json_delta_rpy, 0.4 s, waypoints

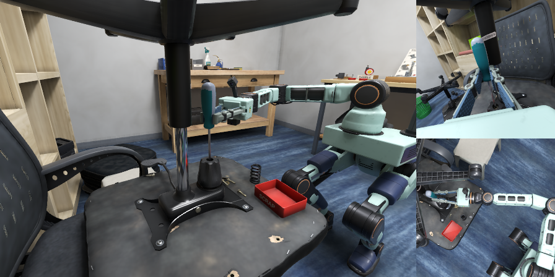R 704 -36 773, 85 52 0, 52 -85 2, 21. Base. Camera 942 390 886, -45 -83 -33, -88 47 0

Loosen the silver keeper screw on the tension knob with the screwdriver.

{"arm": {"position": {"x": 3.5, "y": -1.9, "z": -4.0}, "rotation": {"roll": -0.4, "pitch": 0.6, "yaw": 22.2}, "grip": 0.00}, "base": {"forward": -0.2, "left": 0.1, "turn_left": 0.0}}
